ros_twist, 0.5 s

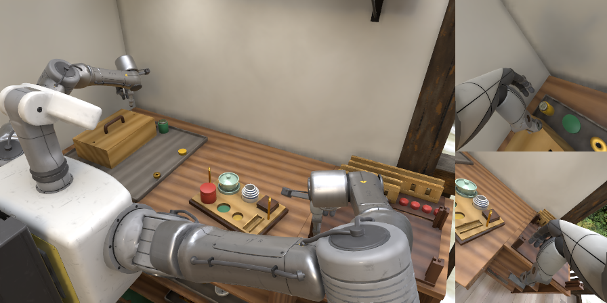R 446 -441 176, 0 0 -100, 100 9 0, 70, tips 12 8 134, 25 94 136, 6 94 135, -11 94 131. L 815 569 135, 1 3 -100, -46 -89 -4, 65, tips 12 -10 134, 26 -91 135, 7 -91 135, -11 -43 71. Base. Camera -247 -572 866, 71 41 -57, 49 -87 -2

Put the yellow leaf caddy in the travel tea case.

right_twist: {linear: {x: 0.000, y: 0.000, z: 0.000}, angular: {x: 0.00, y: 0.00, z: 0.00}}
right_gripper: {position: 0.070}
right_thumb: {thumb_x: 0.000, thumb_y: 0.000, thumb_z: 0.000}
right_index: {index_x: 0.000, index_y: 0.000, index_z: 0.000}
right_middle: {middle_x: 0.000, middle_y: 0.000, middle_z: 0.000}
right_ring: {ring_x: 0.000, ring_y: 0.000, ring_z: 0.000}
left_twist: {linear: {x: 0.016, y: 0.032, z: -0.071}, angular: {x: 0.00, y: 0.00, z: -0.01}}
left_gripper: {position: 0.065}
left_thumb: {thumb_x: 0.000, thumb_y: 0.000, thumb_z: 0.000}
left_index: {index_x: 0.000, index_y: 0.000, index_z: 0.000}
left_middle: {middle_x: 0.000, middle_y: 0.000, middle_z: 0.000}
left_ring: {ring_x: 0.000, ring_y: 0.000, ring_z: 0.000}
cmd_vel: {linear: {x: 0.000, y: 0.000}, angular: {z: 0.000}}
